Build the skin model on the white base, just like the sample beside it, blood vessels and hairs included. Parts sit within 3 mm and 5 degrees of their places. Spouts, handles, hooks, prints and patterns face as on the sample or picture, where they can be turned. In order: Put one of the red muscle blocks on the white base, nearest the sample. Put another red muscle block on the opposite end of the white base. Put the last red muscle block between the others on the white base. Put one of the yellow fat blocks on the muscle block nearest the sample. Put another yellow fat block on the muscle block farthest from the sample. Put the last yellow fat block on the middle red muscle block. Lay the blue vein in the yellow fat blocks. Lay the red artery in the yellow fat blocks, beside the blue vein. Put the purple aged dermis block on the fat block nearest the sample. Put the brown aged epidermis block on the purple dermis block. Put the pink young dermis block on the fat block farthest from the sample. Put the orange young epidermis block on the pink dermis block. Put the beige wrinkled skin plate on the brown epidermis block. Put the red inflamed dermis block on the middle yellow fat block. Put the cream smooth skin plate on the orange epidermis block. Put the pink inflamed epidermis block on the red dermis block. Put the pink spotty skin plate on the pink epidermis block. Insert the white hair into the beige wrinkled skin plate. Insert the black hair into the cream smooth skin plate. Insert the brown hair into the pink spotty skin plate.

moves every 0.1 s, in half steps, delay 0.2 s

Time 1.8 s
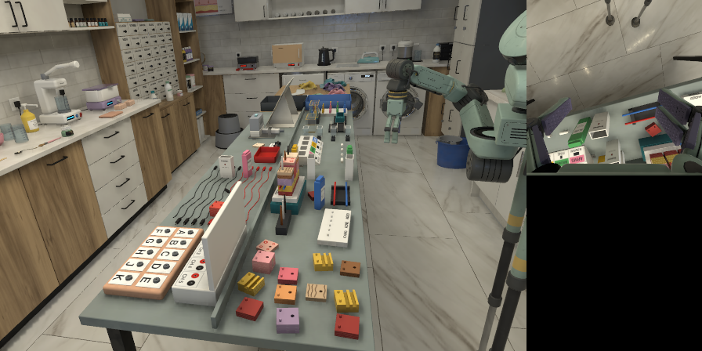C523 R613609565500600500452500412120e692584590

hold
B500501500
B499504499
B498508498
B498512496
B497516495
B496519494
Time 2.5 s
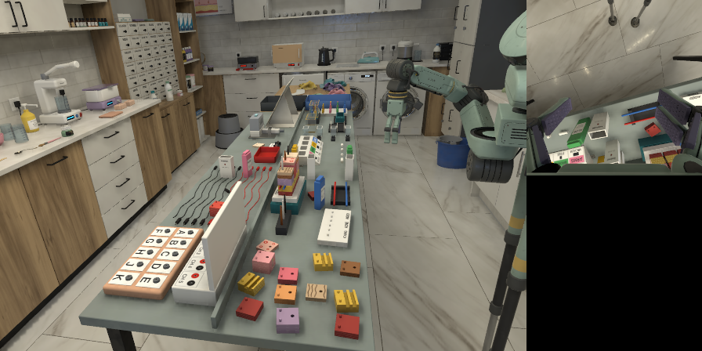C523 R612609564500600500452500413120e691584589

B495523493
B495526492
B494530491
B494532491
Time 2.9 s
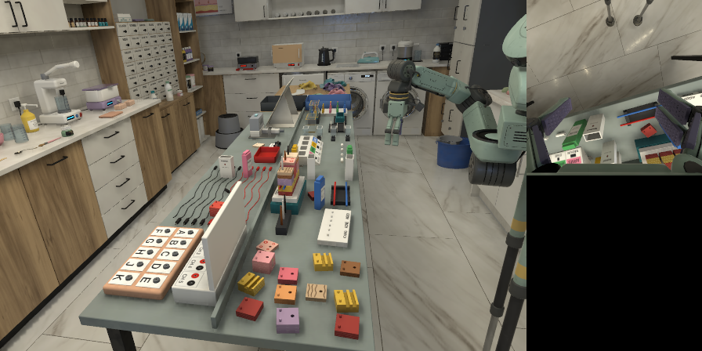C523 R611609558500600500450500413120e691584582

B493534490
B492537489
B492539488
B492541488
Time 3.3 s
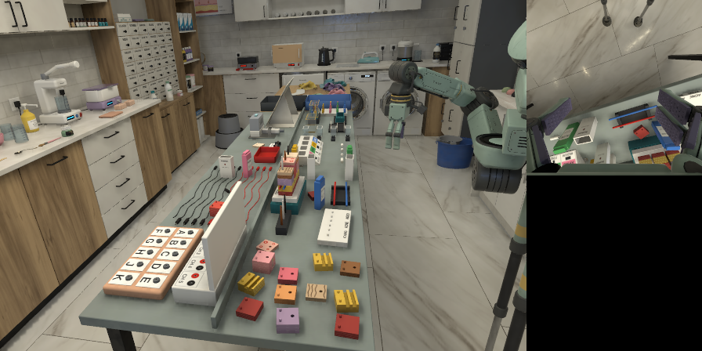C523 R609609547500600500448500415120e689584569

B492542487
B492543487
B492545487
B491545487
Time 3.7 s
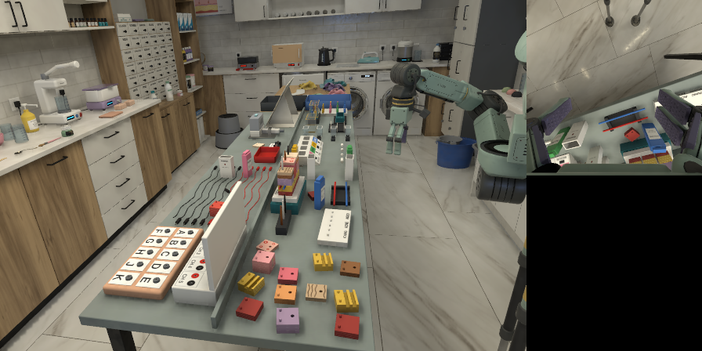C523 R606609534500600500444500417120e687584553

B491546486
B491544487
B491544487
B492543487
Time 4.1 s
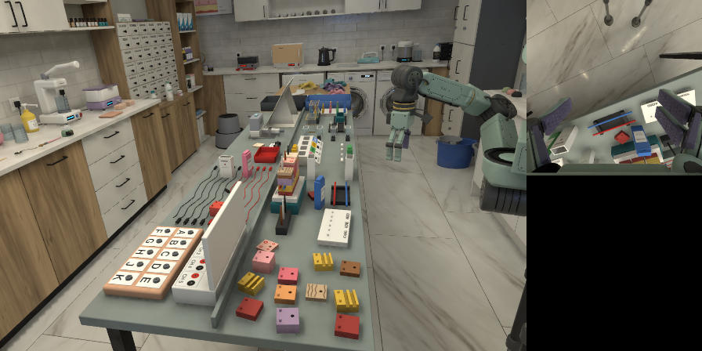C523 R602609520500600500441500419120e684584535

B492542487
B492540488
B492538489
B493536489
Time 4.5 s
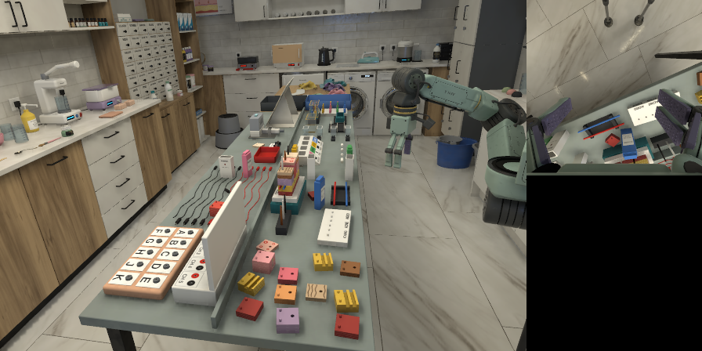C523 R598609506500600500438500422120e680584519

B494532490
B494530491
B495526492
B495524493
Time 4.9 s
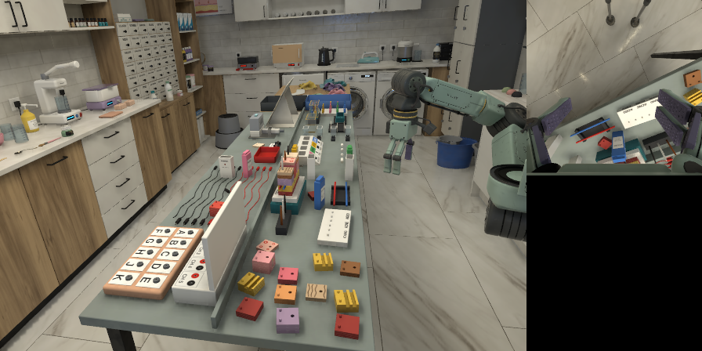C523 R594609495500600500435500424120e676584504

B496521494
B497517495
B497513496
B498509497
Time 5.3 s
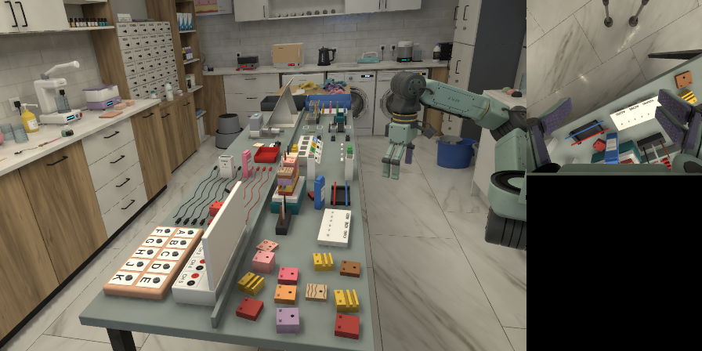C523 R591609487500600500434500425120e673584495

B499505499
hold
hold
hold
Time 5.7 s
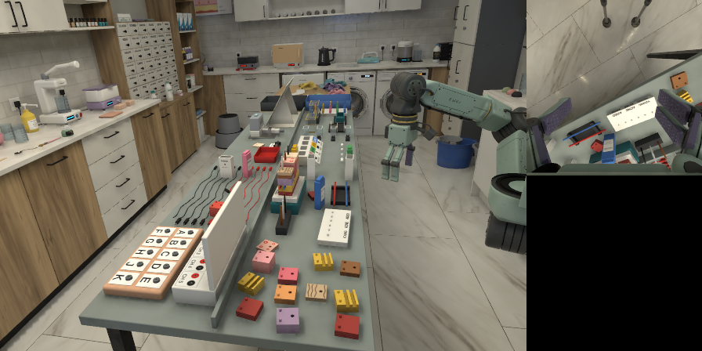C523 R589609484500600500433500426120e672583491

hold
hold
R482500487500512500460
R461500474500528500460
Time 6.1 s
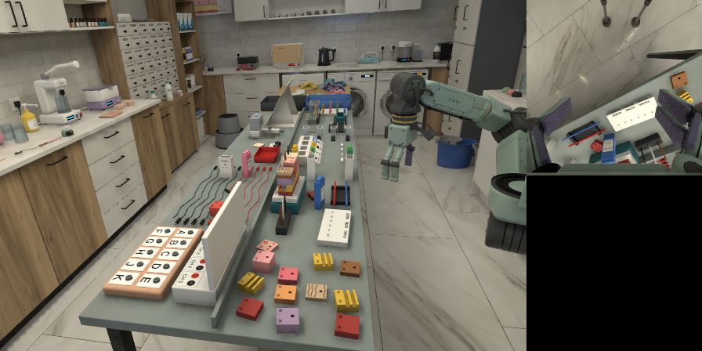C523 R589609485500600500433500426120e672583491

R446500464500542500460
R441500461500550500460e449466505
R441502459500552500460e442472508
R441504461500556500464e440476510
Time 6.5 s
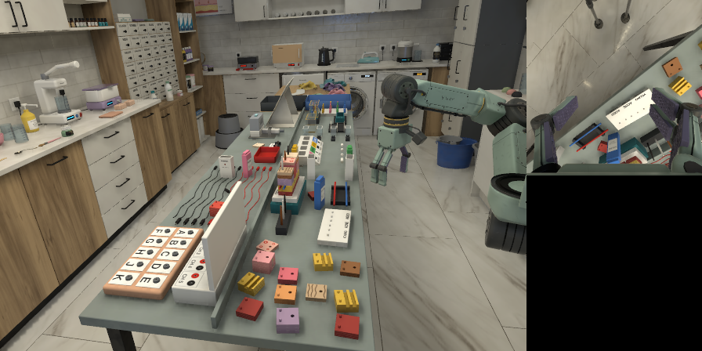C523 R581609479500600500418500443103e667577491

R443504462500560502500e440486514
R444504464500560502500e434504521
R446504464500562502500e433502517
R446506464500564500500e433504515
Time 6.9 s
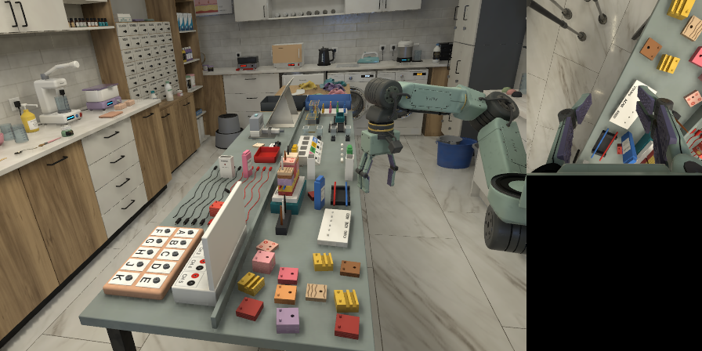C523 R568609470500600500402500482066e654572493

R448508465500564500500e433508515
R448508467500566502500e434508511
R450508467500568502500e434514511
R450510467500568502500e435512505
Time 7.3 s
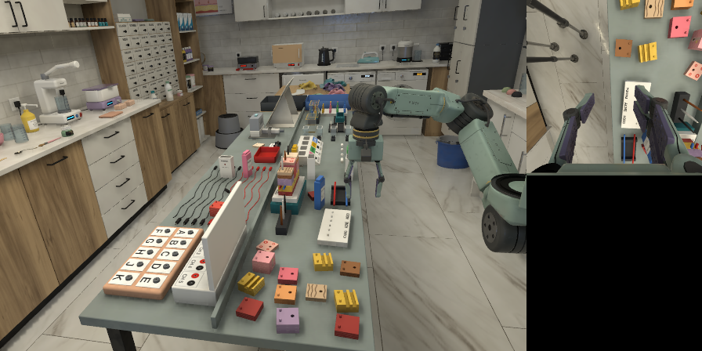C523 R557611462501600500404501529062e638573496

R450510467500566500500e435508501
R452510467500568500500e436508499
R452510469500568502500e444502494
R454512469500566502500e447502491
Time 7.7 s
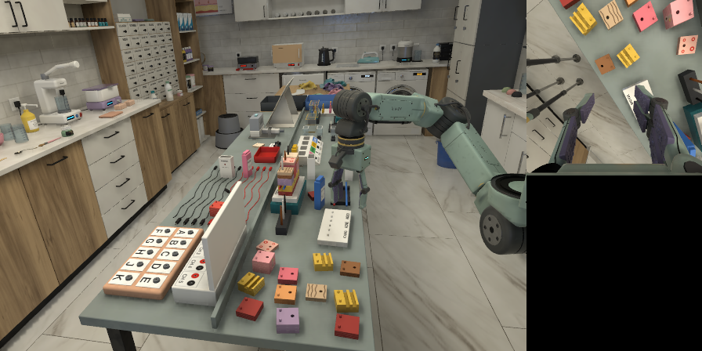C523 R546613455501600500430501572062e624574497

R454512469500566500500e445506490
R452514467500568500500e439514491
R452514469502566502500e445506488
R452514469502566502500e445510486
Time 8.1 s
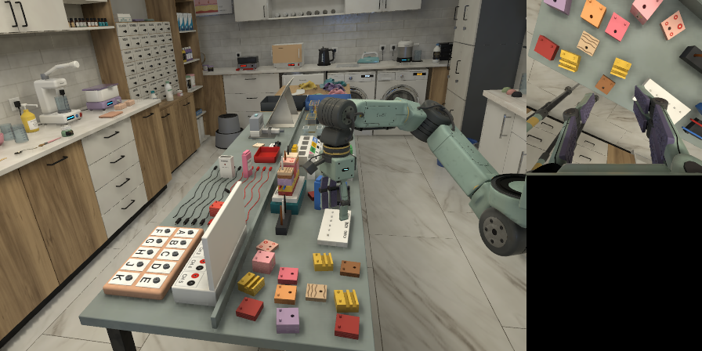C523 R536615448501600500473500596062e611575495

R454514469500568502500e450502481
R454516469500566500500e452506481
R452516467500566500500e448508481
R452518467500566502500e451504477
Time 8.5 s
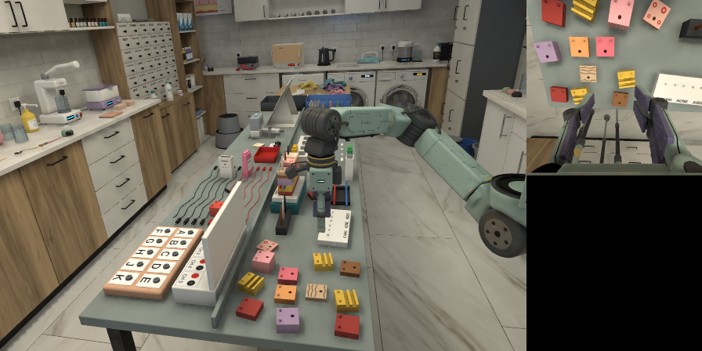C523 R525619441501600500523500597062e599577492

R450520467500566502500e450514479
R450520467500566502500e449512475
R448522467500566500500e454500467
R446522464502568500500e450508467
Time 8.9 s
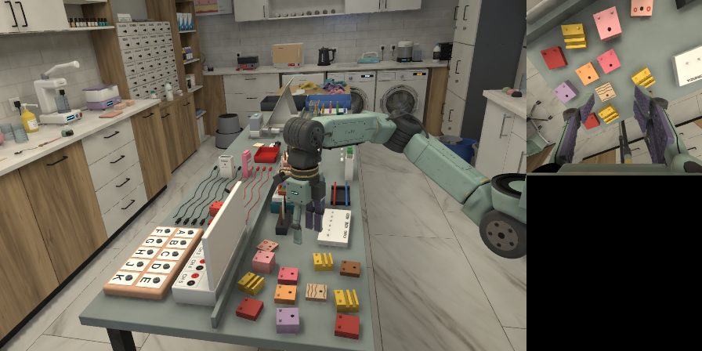C523 R515623434501600500567500575062e588579487

R447524462502566502500e446520468
R443526462500566502500e450514465
R439530461500568502500e450506455
R437532457500568502500
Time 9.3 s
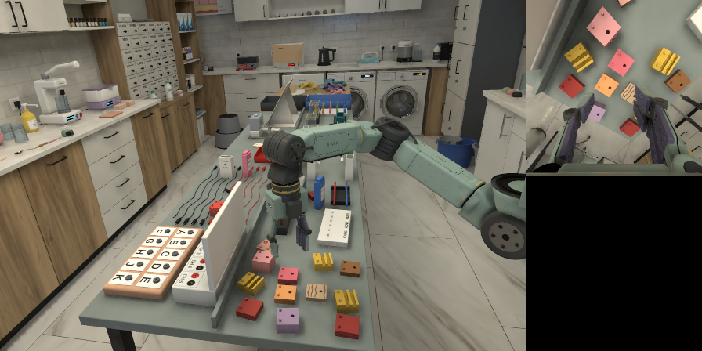C523 R503628426501600500594499534062e576581479

R434534454500566502500
R428538454500564502500
R433536456500554500500
R446530464500540502500
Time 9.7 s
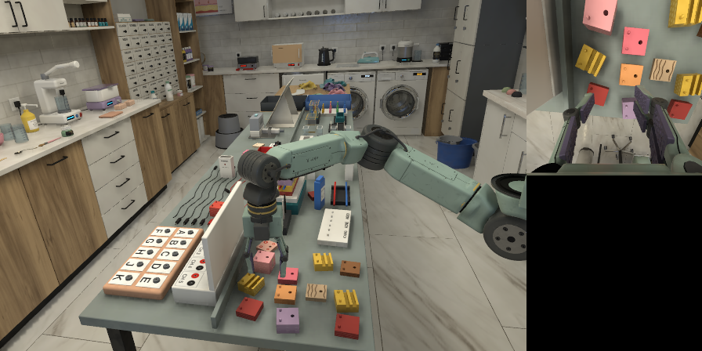C523 R489635417501600500599499484062e565583468

R471516480502522502500
hold
R500500500
hold
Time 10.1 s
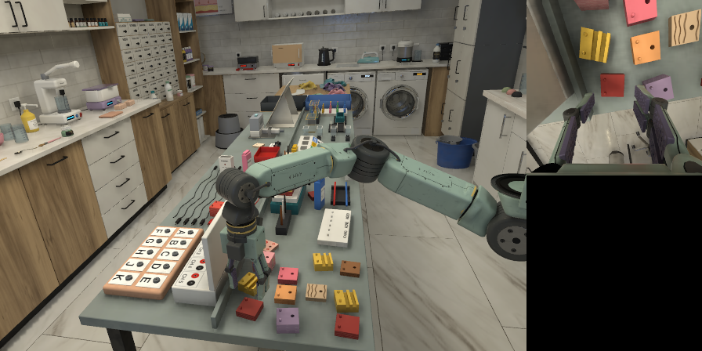C523 R480640410501600500592500460062e557586457

R500504502
R499528506
R499556508498498502500
R499564508
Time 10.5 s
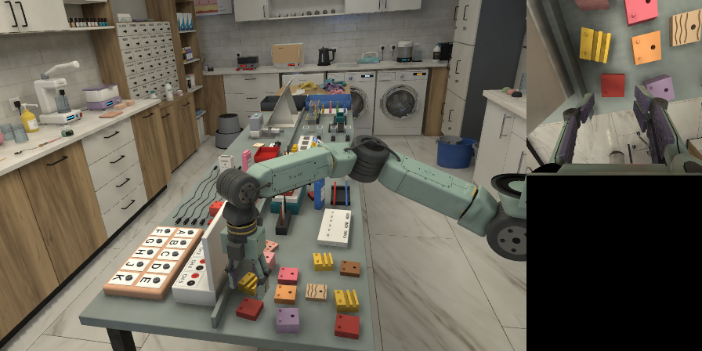C523 R480641411500600500592500460062e557586457

R499558504
R500542498
R500528498
R500514500
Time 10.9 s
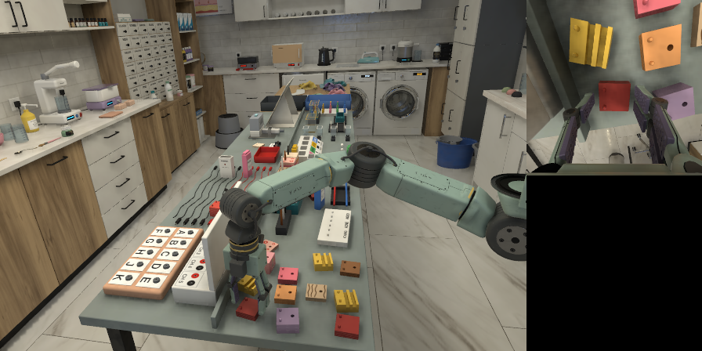C523 R480654412500600499592500461062e556591460

hold
hold
R500500500500500500460
R500500500500500500460
R500500500500500500460
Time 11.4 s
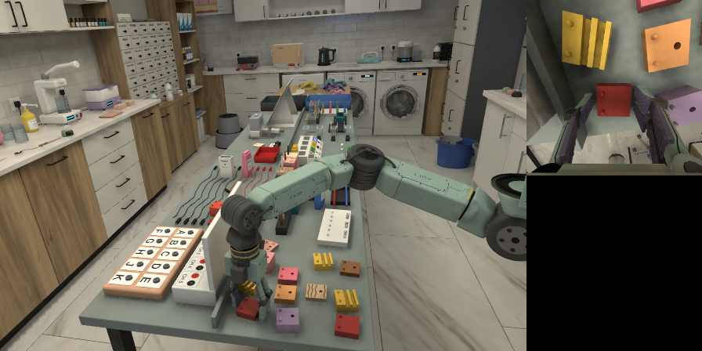C523 R480656412499600499592500461062e556593461

R500500500500500500460
R500500500500500500460
R500500500500500500490
R500500500500500500490
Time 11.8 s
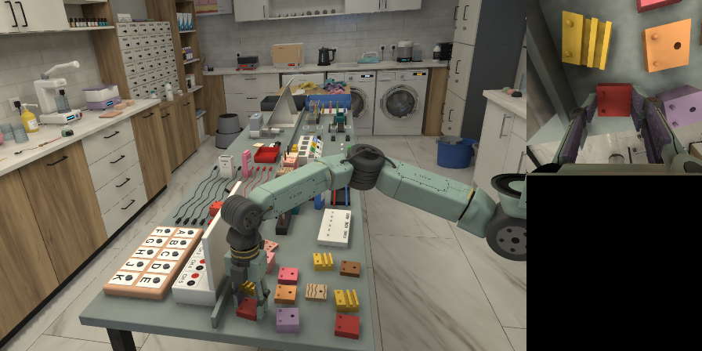C523 R480656412499600499592500461050e556593461

R500500500500500500490
R502494502
R505470507
R510444516
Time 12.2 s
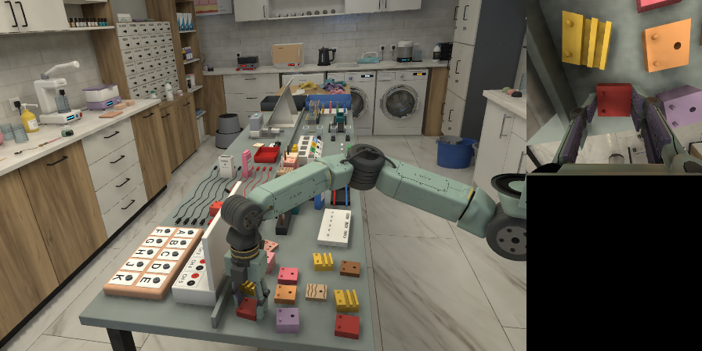C523 R480656412499600499592500461049e556593461

R527432538
R544440561500498498500
R557464581
R566488592500496498500
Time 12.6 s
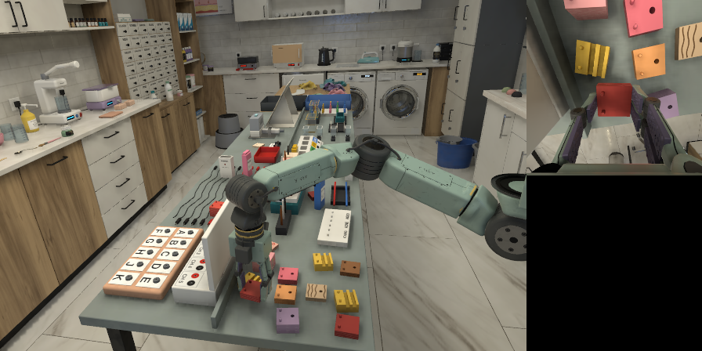C523 R484645418499600500592501461049e560588464

R571502597e580498580
R571502597500496498500
R569502598500496498500
R569502598500496498500e586508560
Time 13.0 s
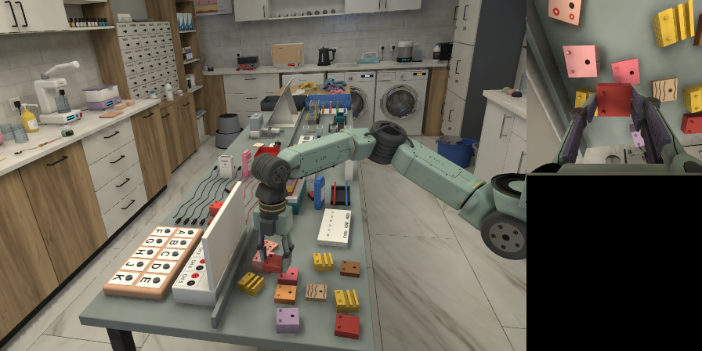C523 R498642437499600500593501463049e575584480

R571502597500496500500e584534562
R573504599500496500500e587536557
R571502599500494498500
R571502599500494498500
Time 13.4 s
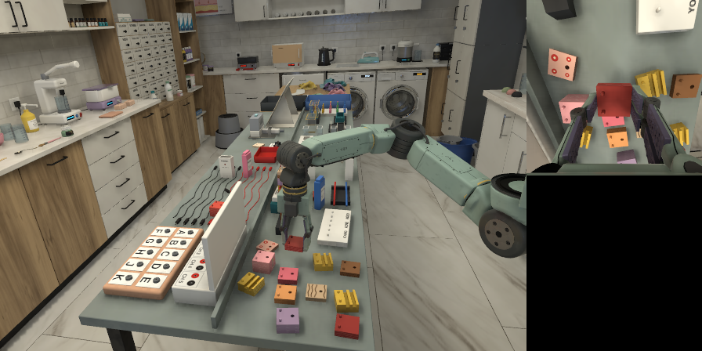C523 R513642458499600500594501466049e594586494

R571504599
R569504598500496500500
R569506596
R570510594500496498500
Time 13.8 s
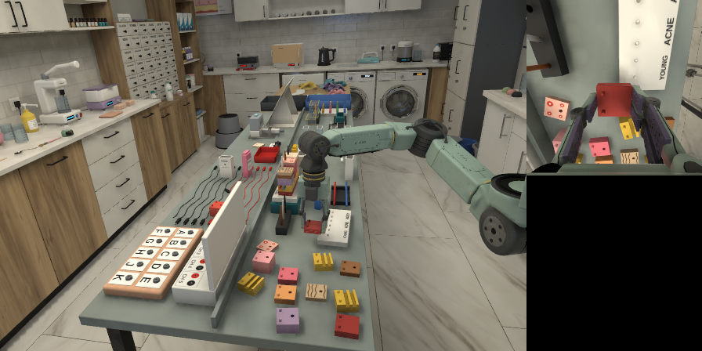C523 R528643480499600499595501469049e614590502

R569514596e576506505
R566516592500498498500
R556514576
R541514556502498500500
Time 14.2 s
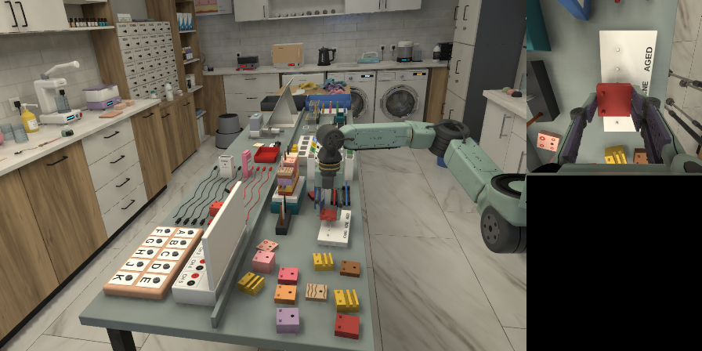C523 R543645501500600499596500472049e631592505

R522508531
hold
hold
hold
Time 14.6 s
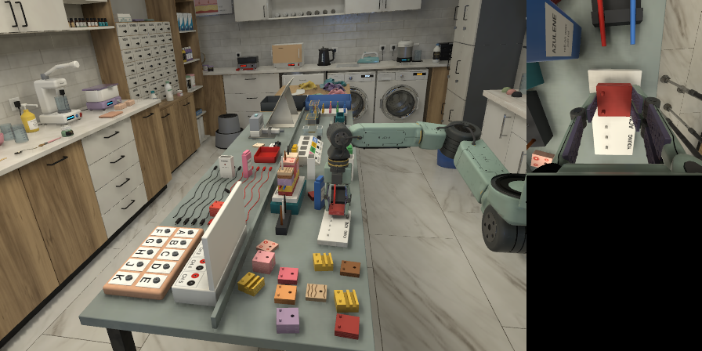C523 R550648511499600500596501473049e641594505

R500508498
R500514498500502498500
R500516498
R498514498
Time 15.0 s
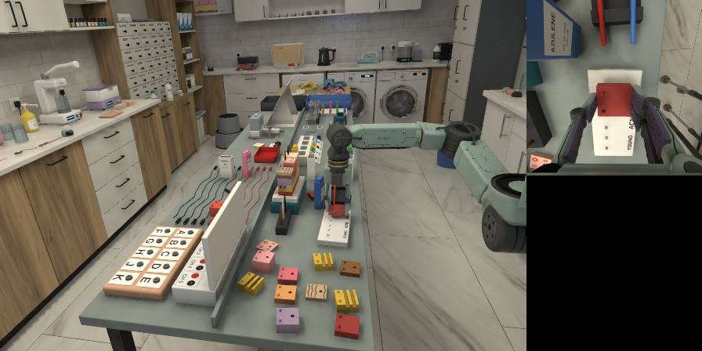C523 R550649511500600500596500473049e640594505

R500516500
R500518500
R500516500
hold
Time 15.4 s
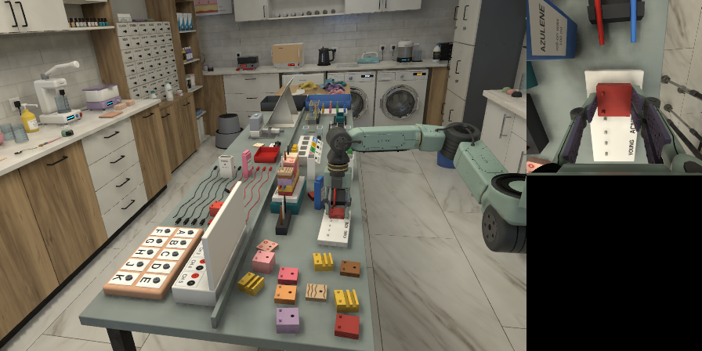C523 R550651511500600500596500472049e640595505

R500508500
R500502500
hold
hold
R500502498500500500510
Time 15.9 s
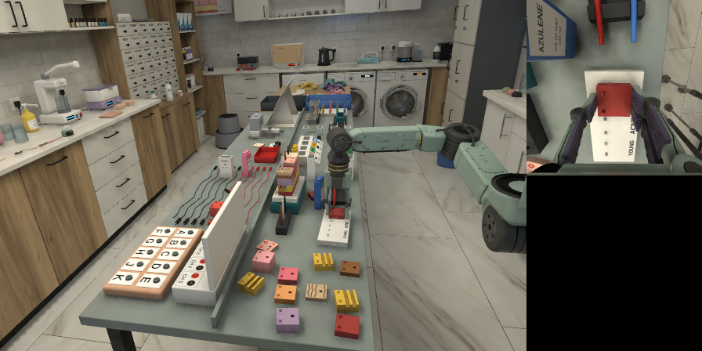C523 R550651511500600500596500472049e641596505

R500502498500500500507
hold
hold
R500482502
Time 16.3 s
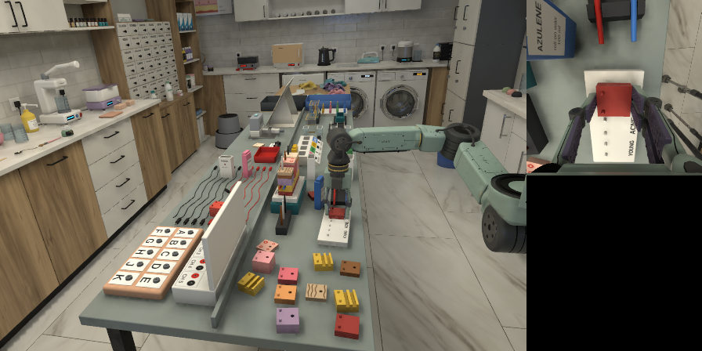C523 R550652511500600500596500472055e641596505

R497454506
R496426516500506500500
R494406529500514500500
R490396545500524500500
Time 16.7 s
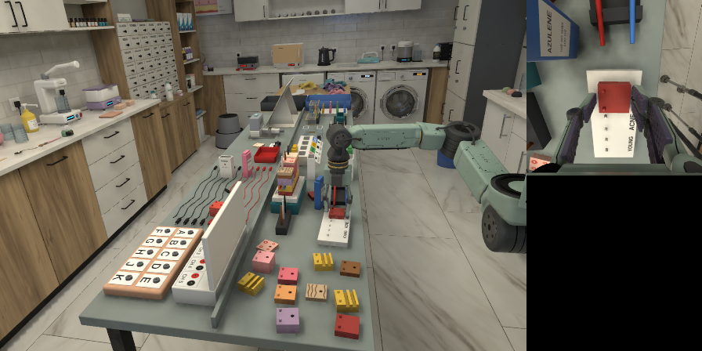C523 R550647511500600500596500472056e640593505

R486396555500534500500
R483418562500542500500
R482446572500552500500
R481472576500558498500
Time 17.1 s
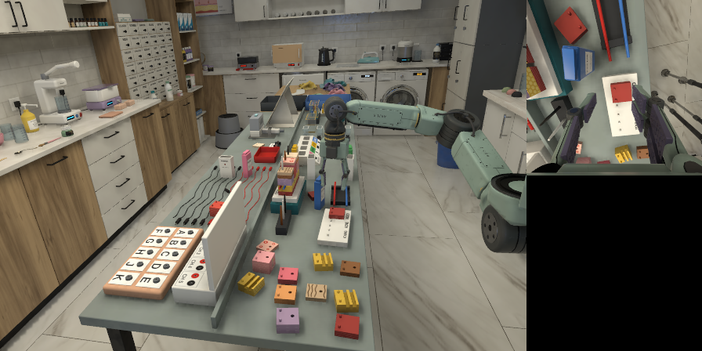C523 R548626520500600500590500457056e635583502

R481480578502562498500
R481482576504560501500
R483480578502558500500
R483486578502554500500
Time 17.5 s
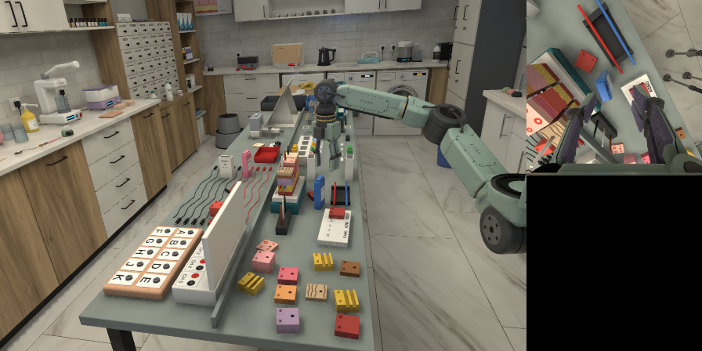C523 R544617535500600499565499424056e623579499

R482498574502544498500
R486530555502530498500
R492578529504516501500
R498612516
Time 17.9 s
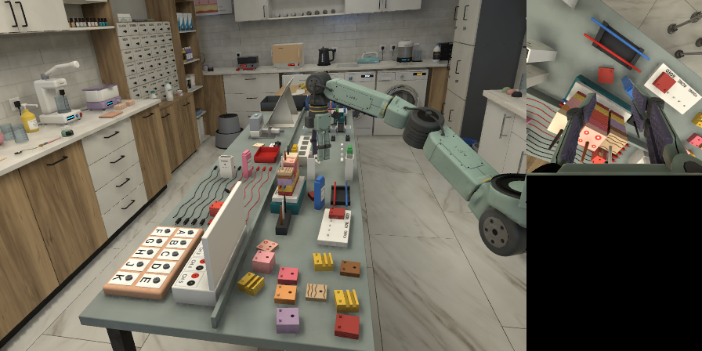C523 R540614552500600499531499405056e605581496

R501620508502502500500
R498606502
R498580500500500500500
R500554500
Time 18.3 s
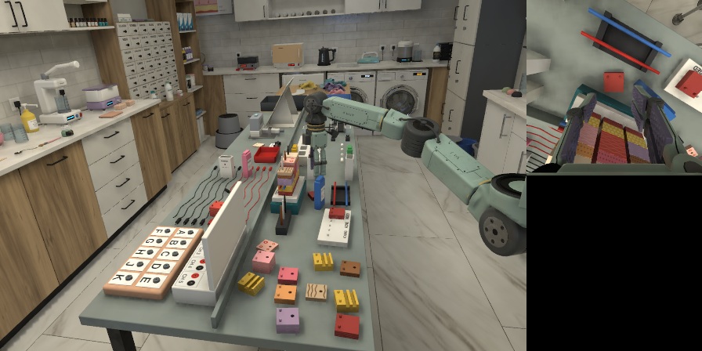C523 R539634556500600500524500403056e609590501

R500524502
hold
hold
hold
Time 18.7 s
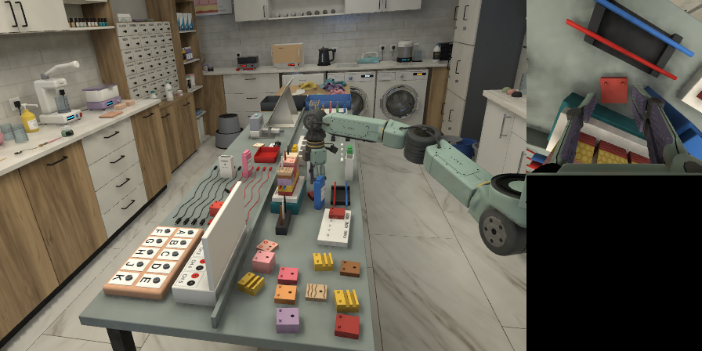C523 R539646556500600500524500403056e611595503

R502516498
R502532498
R502536500
R500528500
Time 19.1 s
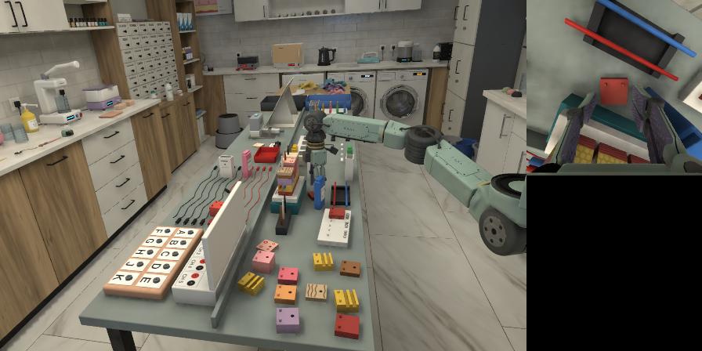C523 R539648556500600500524500403056e612595503

R500520500
R498514500
R498510500
hold
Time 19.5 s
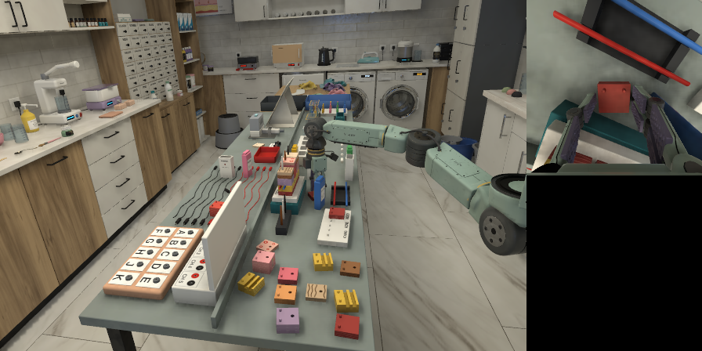C523 R539654556500600500524500403056e613598504

hold
hold
R500500500500500500460
R500500500500500500460
R500500500500500500460
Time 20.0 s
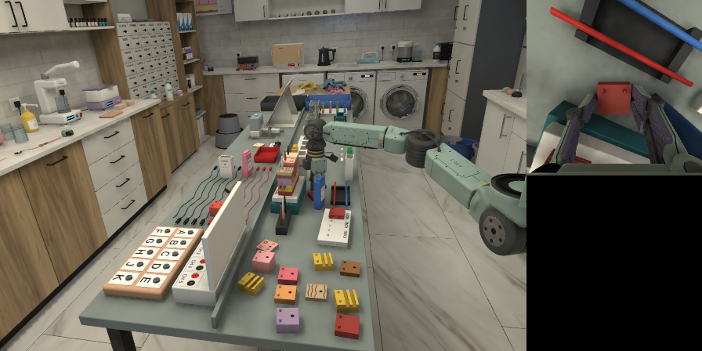C523 R539655556500600500524500403056e613599504

R500500500500500500460
R500500500500500500490
R500500500500500500490
R500500500500500500490
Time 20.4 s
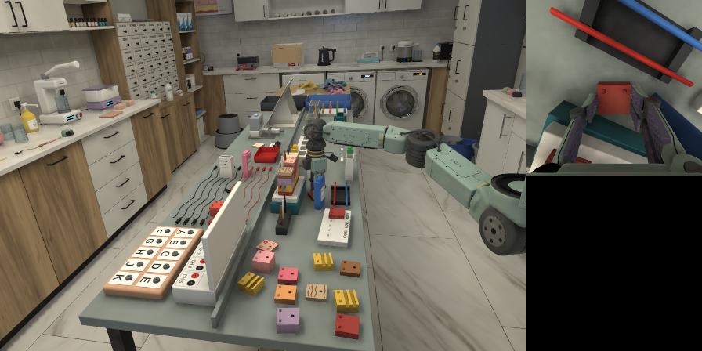C523 R539655556500600500524500403049e613599504

hold
R500482500
R500452498
R500416498
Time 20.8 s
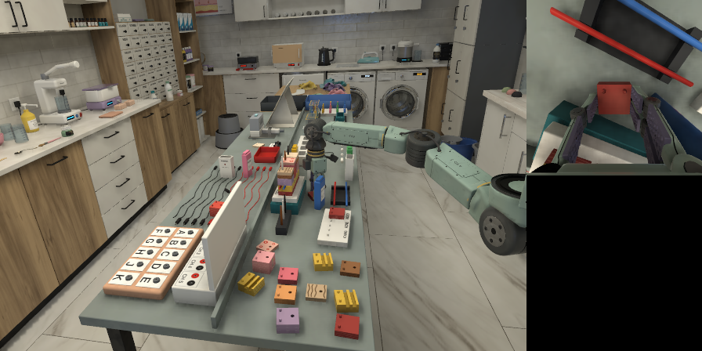C523 R539655556500600500524500403049e613599504

R500392498
R500378500500498500500
R500376498
R502390486500492498500
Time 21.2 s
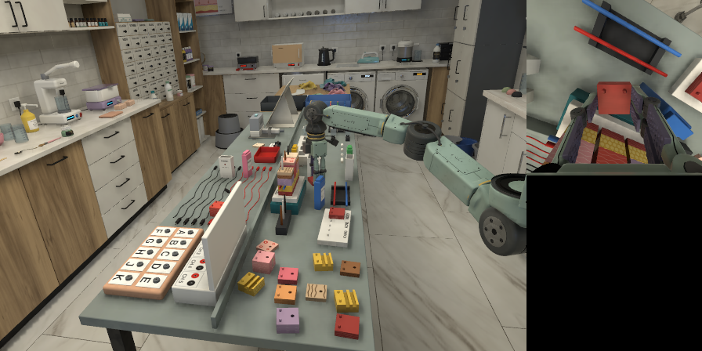C523 R539639556500600500524500403049e611592502

R500420468500478498500
R503458452500462500500
R504494440500450500500
R503514434500440500500e562502517
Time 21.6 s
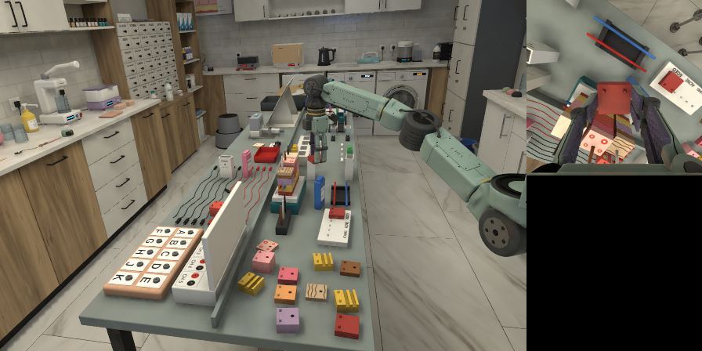C523 R539615551500600500535500406049e605582497

R501520436498438500500
R502520440498436500500
R503516446498438500500
R501514446498438500500
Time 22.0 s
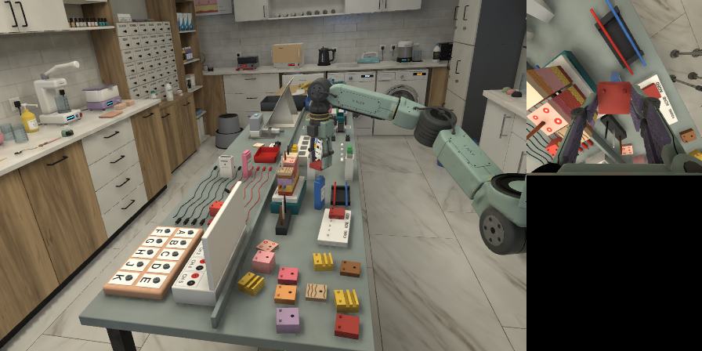C523 R540617537500600501572501430049e618581499

R501516448498438500500
R501518448498436500500
R503518450498436500500
R503522450498436500500
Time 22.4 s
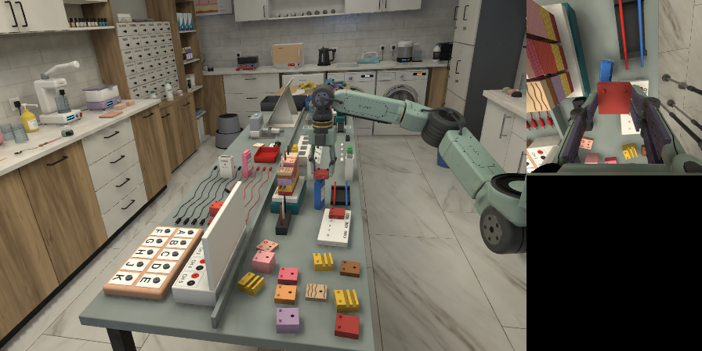C523 R541621526500600501595500470049e624582501

R503528450498438500500
R501530452500438500500
R501532450500438500500
R503532450498438500500
